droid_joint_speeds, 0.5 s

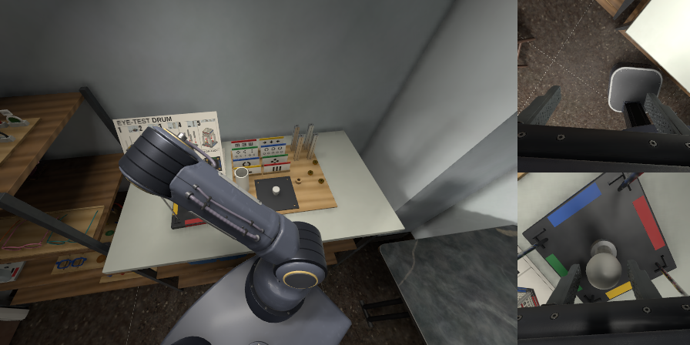R joints -40 62 -51 90 32 49 134, 518 -132 932, 0 0 -100, -52 85 0, 60. L joints 5 9 -1 90 -20 79 -2, 423 332 1173, 0 0 -100, 0 -100 0, 110. Torso joints 594. Base. Head -42 52. Camera 29 -49 1601, 45 -41 -79, -67 -74 0

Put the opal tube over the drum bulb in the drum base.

[-0.12, -0.14, -0.11, -0.02, -0.09, 0.19, 0.08, 0.31, 0.00, 0.00, 0.00, 0.00, 0.00, 0.00, 0.00, 0.00, 0.000, 0.000, 0.000, 0.000, 0.00, 0.00]
